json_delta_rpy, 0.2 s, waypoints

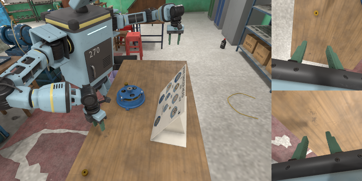R 322 -363 122, 0 1 -100, 99 -10 0, 46. L 462 375 319, 0 0 -100, -93 -37 0, 50. Base. Camera 773 -692 745, -42 67 -62, 87 49 -6

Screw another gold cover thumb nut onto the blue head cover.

{"right": {"position": {"x": 15.1, "y": -60.0, "z": 0.0}, "rotation": {"roll": -0.2, "pitch": -0.1, "yaw": 8.1}}, "left": {"position": {"x": 0.1, "y": 0.0, "z": 0.2}}, "base": {"forward": 0.0, "left": 0.1, "turn_left": 0.0}}
